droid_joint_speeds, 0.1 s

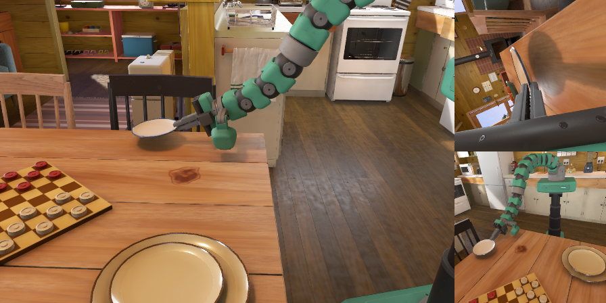R joints 45 29 -13 16 -2 -13 -87, 791 -361 58, 87 -29 -41, -39 13 -91, 4. Torso joints 411. Camera 855 618 459, -19 -88 -45, -98 20 1

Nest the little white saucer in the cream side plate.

[-0.06, -0.04, -0.01, 0.04, 0.08, -0.02, 0.02, 1.00, 0.000]
